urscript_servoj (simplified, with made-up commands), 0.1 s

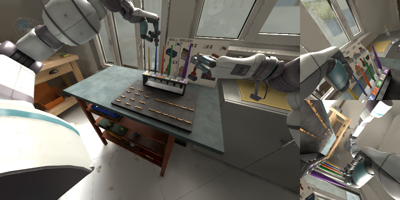R joints 98 22 -49 105 122 -45 -129, 677 216 254, 43 90 -1, -90 43 7, 14, tips 21 34 153, 23 83 155, 9 54 93. L joints 93 90 -29 112 93 -58 16, 681 478 278, 31 -17 -93, -93 17 -34, 0, tips 30 -54 100, 26 -60 154, 8 -55 93. Torso joints 269. Camera 238 60 388, 53 55 -64, 72 -69 0
right: servoj([1.7101, 0.3877, -0.8511, 1.8390, 2.1274, -0.7836, -2.2518])
right: rq_move(225)
right: set_thumb([0.021, 0.034, 0.153])
right: set_index([0.023, 0.083, 0.155])
right: set_middle([0.009, 0.054, 0.093])
left: servoj([1.6226, 1.5681, -0.5138, 1.9558, 1.6167, -1.0161, 0.2815])
left: rq_move(255)
left: set_thumb([0.030, -0.054, 0.100])
left: set_index([0.026, -0.060, 0.154])
left: set_middle([0.008, -0.055, 0.093])
set_torso([0.269])

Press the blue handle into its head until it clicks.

right: servoj([1.7112, 0.3827, -0.8532, 1.8295, 2.1275, -0.7863, -2.2545])
right: rq_move(224)
right: set_index([0.023, 0.082, 0.155])
right: set_middle([0.009, 0.054, 0.092])
left: servoj([1.5936, 1.5803, -0.5397, 1.9604, 1.6131, -0.9716, 0.2756])
left: set_thumb([0.031, -0.055, 0.100])
left: set_middle([0.008, -0.055, 0.094])
